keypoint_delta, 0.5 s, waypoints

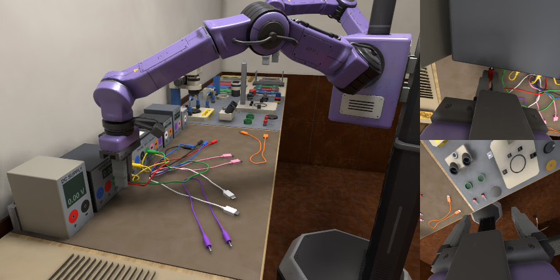R 258 152 1294, 0 100 0, 54 0 84, 94. L -206 346 617, -4 100 1, 26 0 97, 10. Base. Camera 412, 0 37 93, 100 0 0

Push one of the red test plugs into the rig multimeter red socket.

R500500500 L500517500496499490501499509 B500500500
